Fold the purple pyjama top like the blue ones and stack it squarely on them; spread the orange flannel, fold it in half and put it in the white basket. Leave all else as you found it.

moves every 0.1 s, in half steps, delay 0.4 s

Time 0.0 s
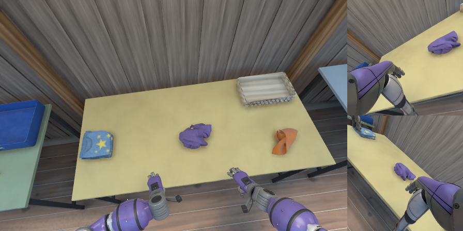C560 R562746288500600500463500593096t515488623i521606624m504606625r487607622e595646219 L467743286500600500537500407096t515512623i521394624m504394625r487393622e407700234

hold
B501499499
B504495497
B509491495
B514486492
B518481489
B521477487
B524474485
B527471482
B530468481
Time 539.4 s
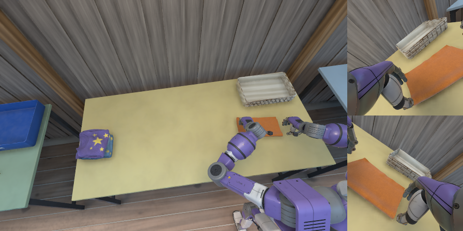C560 R658766371500600500496500600046t515516625i521577625m504577626r488578621e732723324 L596766374500600500497500400046t515484624i521422625m504422625r487422622e541731297

R487530496508500500500t501511498i500494499m500497499 L509528495508504500500t500497500i500504500
R486530494507500502500t500502500i500499500m500499500 L509528495510504499500t500494499
R485528495507500502500t500508499i500495500m500496500 L509530495507504499500t499500500
R486528497508500500500t499496501i500501501m500500501 L507528496507504499500t500497500i500502500m500502500
R493522498 L504522499506502500500t501491498i500506499m500504499
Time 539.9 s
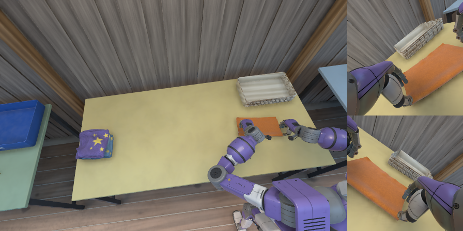C560 R655773371500600506496494600033t515523624i521571625m504571625r488571621e730727323 L598773373500600506493506400034t515478624i521429625m504430625r487430622e541733294

R499518499503500500500m500501500 L501518499t500499500i500501500m500501500
R500514500 L500514500503500500500t500503500i500498500m500498500
R500514500e501498499 L500514500t499506502e497498497
R500514500 L499514499e499498499
R500514500503500500500 L500514500
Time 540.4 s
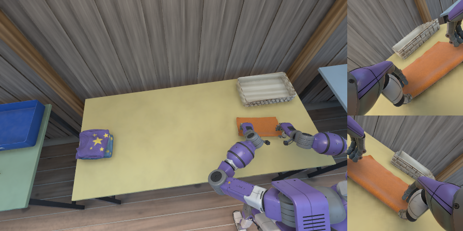C560 R652780370500599512496488599029t515526624i521569626m504569626r488570621e727732321 L599780372501599512490512401022t516471623i521434625m504433625r488430622e542737290

R501514499 L500514500
R501512499 L500512500501500499500
R500508500 L500508500
hold
hold
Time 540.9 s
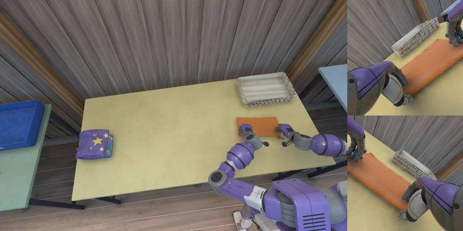C560 R652783370500599513496487599030t515524625i521569626m504569625r488570621e727733320 L599784372501599513490513401031t515476625i521431625m504430625r488430622e542738289

hold
R500500497503500500500t500506500i500493500m500495500r500495500 L500500497503500500500t500493499i500504500m500505500r500506500
R500500494506500500500 L500500494506500500500
R500502494506500500500t500506500i500493500r500495500 L499502493506500500500r500506499
R500502494506500500500t500505500i500493499m500495500r500495500 L499502493506500500500t500496500i500504500m500505500r500506499
R502502493506500500500t500505500i500493499m500495500r500495500 L500502494506500500500i500504500m500505500r500506500
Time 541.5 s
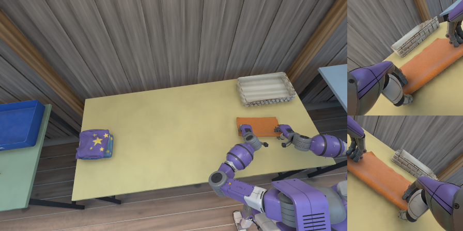C560 R652785370500599514496486599030t515524625i521569626m504569625r488570621e726733319 L599785372502599514491514401030t515476625i521431625m504430625r488430622e542738288

R502502493506500500500t500505500i500493500m500495500r500495500 L500502494506500500500t500497500i500504500m500505500
R500502494506500500500t500505500i500495500m500495500r500495500 L499502493506500500500t500496500i500504500m500505500r500505500
R500500494504500501500t500506500i500494500m500495500r500495500 L500500494504500499500t500496500i500504500m500505500r500506500
R500502494503500500500t500506499i500493499m500495499r500495500 L501502496t500496500i500505500m500506500
Rt500507499i500493499m500494499r500495500 Lt500496500i500505500m500506499r500505500
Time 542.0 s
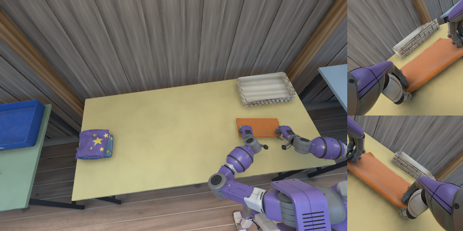C560 R652785369499598519496481598013t515532625i521559625m504562625r488562622e727734318 L599785371502598519490519402017t515468624i521436625m504437625r487440621e541739285

R500502500t500507499i500493498m500494499r500495500 Lt500495500i500505500m500507499r500506500
Rt500502500r500495500 Lt500495500i500506500m500507499r500506500
Rt500502499i499497499m500494500r500495500 Lt500494500i500506500m500507499
Rm500494499r500495500 L500502500500500500500t500493499i500507499m500502498
Rm500493499 Lt500497499i500509498
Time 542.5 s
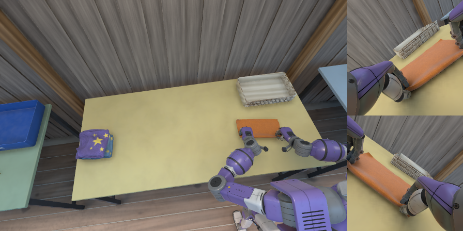C560 R652785367499597522496478597003t515537625i522554626m504557625r488555622e727735317 L599785370502597522491522403007t515464625i521442626m504443626r487447622e541740283

R500502500t501513497i499494498m500496498 Lt500488496i500508497m501506497
Rt503526491i499488495m501494496 Lt502475491i499515494m501510497
Rt505537483i498481491m501490494 Lt504463483i498520490m501513495
Rt505538481i498479490m501488494 Lt504460480i498520489m501512494
Rm501488494 Li497521489m501513493
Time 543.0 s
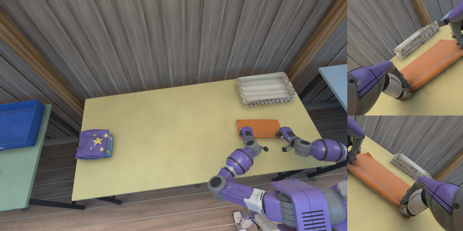C560 R652785368499597522496478597002t514535625i521552626m504552626r487548622e727735317 L600785370502597523491523403004t515463626i521445627m503445626r487453622e541740283

hold
Rt505537481
Ri498478489 Lm504511494
hold
R501500501 L499502501
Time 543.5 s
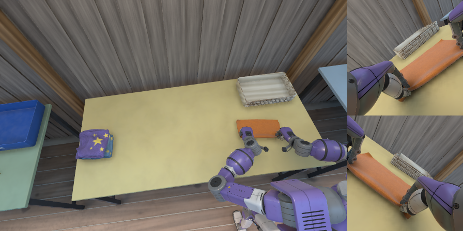C560 R652785367499597522496478597000t514538625i521551626m502551626r487547622e727735317 L600785370502597523491523403000t515462625i521446626m503447626r487453622e541740283

R500494503 L499496501t503463481
R500488503 L500490503
R499486504i497478490 L501486504i496523490
R500484503 L501484504
R500484503 L500484503i496523489
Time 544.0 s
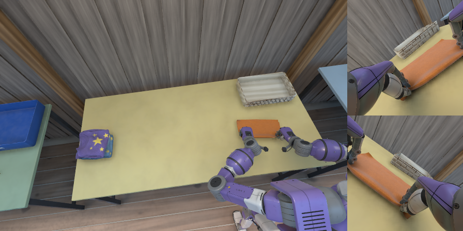C560 R652785367499597522496478597000t515538625i522551626m502551626r488547622e727735317 L599785370502597523491523403000t517461625i523446626m506448626r487453622e541740283

R500482506t505538482m503490495 L499482504
R498480510 L500480508
R498476513501498501500e503484511 L500476511
R500476514t505537481m500488494 L500474511
R501474516500498500500 L500474511503498500500
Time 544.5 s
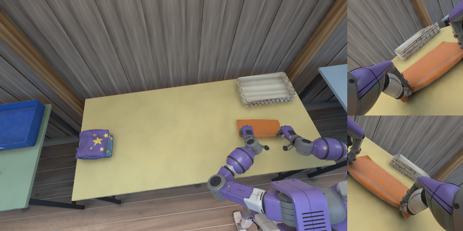C560 R652781368499598522496478597000t514539625i521551626m502550625r488547622e728734318 L599781370502597522491522403000t517461625i522446627m506448626r487453622e540739284

R501476513500498500500i497478489 L500476511
R500474514501498499500 L501474513
R500474514501498499500 L501474513
R500474514501498501500 L500476511
R500474514501498501500 L498476513
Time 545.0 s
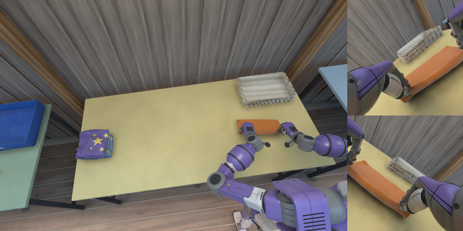C560 R652775371499597523495477597000t516539625i522551626m507551626r487547622e728731320 L599775373502597523491523403000t518461625i522446627m506448626r487453622e540737287

R498474516 L500472514503498500500
R498470521501496499500 L500470517e501488518
R500468525 L500468520503496500500e501486521
R502466528501496501500 L498466521
R501466527501496501500e504476513 L501466521
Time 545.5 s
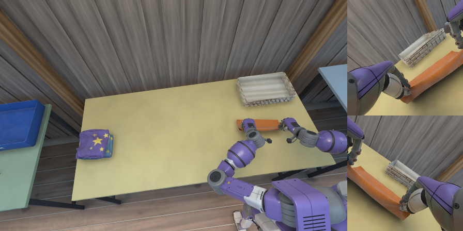C560 R652768375498597524493476597000t516539625i522552626m507551626r488547622e729728322 L599768376502597524491524403000t518461625i522446627m506448626r487453622e541735290

R499466528503496500500e501476516 L500464523501498501500
R499464528503496500500 L500464523503496500500
R499466528503496500500 L500466520
R499466528 L500466520501498499500
R498464527501496501500 L500464523503496500500
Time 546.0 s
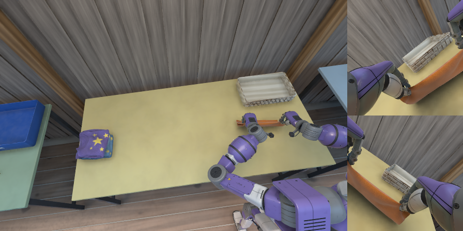C560 R652759382497597525490475596000t516539625i522552626m507551626r487547622e729723325 L599759382502597525494526404000t518461625i522446627m506448626r487453622e541732295

R500464525501496501500 L500466523
R501464527504496501500 L500464520503496500500
R501464527506496500500 L501464518506496500500
R501464527506496500500 L501464518506496500500
R499464528504496501500e498478510 L500462520506496500500
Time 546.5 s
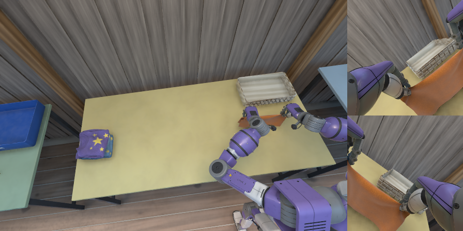C560 R651750390496596526487473595000t517539625i522552626m507551626r487547622e728718329 L599750388501596527497527404000t518461625i522446627m506448626r487453622e544730301

R499462528504496501500e498476510 L500460520
R500464525504498501500 L501464518503498500500
R500462525506498500500 L500464520506496500500
R501468524506496500500 L500468517506496500500
R500482514 L500482508
